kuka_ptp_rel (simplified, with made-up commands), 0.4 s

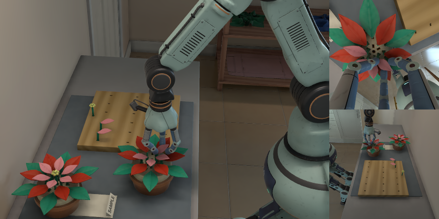R joints -8 15 119 -5 40 160, 378 49 138, -4 -4 -100, -85 -53 6, 24, tips 0 -21 148, 17 9 146, -17 9 147. Torso joints 254. Base. Camera 318 1021 976, 5 -81 -59, -100 -7 2

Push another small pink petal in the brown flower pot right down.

PTP_REL {A1 1.00, A2 -0.84, A3 2.13, A4 1.75, A5 -3.37, A6 -2.39}
GRIP(23.5)
SET_thumb({thumb_x 0.0, thumb_y 1.4, thumb_z -0.6})
SET_index({index_x -1.1, index_y 0.4, index_z 0.8})
